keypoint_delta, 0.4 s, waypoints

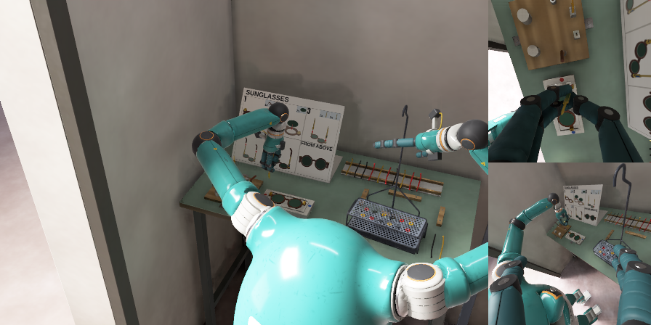R 389 829 1199, -48 58 65, 87 37 32, 126, tips 0 -75 146, 12 74 147, -12 74 147. L 59 1181 1605, -12 99 2, 62 6 78, 0, tips 0 2 143, 12 -4 146, -12 -1 144. Base. Camera 1312, -2 58 81, 100 3 0

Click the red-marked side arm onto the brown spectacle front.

R500500500 L508521465496501500489499508t500478485i500520489m500516491 B500500500
